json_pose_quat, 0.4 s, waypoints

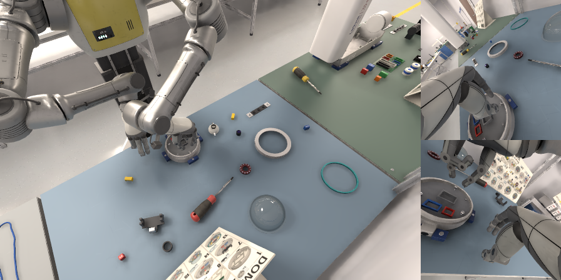R 471 -122 37, 6 -12 -99, 94 -32 9, 44, tips 14 21 134, 25 81 135, 7 81 135, -11 44 71. L 591 6 72, 0 0 -100, -11 -99 0, 9, tips 16 -33 134, 16 -68 135, 7 -47 81, -11 -44 71. Base. Camera 1014 -154 705, -50 31 -81, 57 82 -4
{"right": {"position": [0.471, -0.122, 0.037], "rotation": [0.065, 0.811, 0.581, -0.009], "gripper": 0.044, "thumb": [0.014, 0.021, 0.134], "index": [0.025, 0.081, 0.135], "middle": [0.007, 0.081, 0.135], "ring": [-0.011, 0.044, 0.071]}, "left": {"position": [0.591, 0.006, 0.072], "rotation": [0.002, 0.998, -0.055, -0.001], "gripper": 0.009, "thumb": [0.016, -0.033, 0.134], "index": [0.016, -0.068, 0.135], "middle": [0.007, -0.047, 0.081], "ring": [-0.011, -0.044, 0.071]}, "base": [0.000, 0.000, 0.000]}

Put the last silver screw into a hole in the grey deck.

{"right": {"position": [0.470, -0.122, 0.037], "rotation": [0.066, 0.811, 0.581, -0.010], "thumb": [0.014, 0.020, 0.134], "middle": [0.007, 0.080, 0.135], "ring": [-0.011, 0.044, 0.072]}, "left": {"gripper": 0.021, "thumb": [0.029, -0.099, 0.106], "index": [0.024, -0.148, 0.112], "middle": [0.002, -0.138, 0.127], "ring": [-0.017, -0.114, 0.124]}}
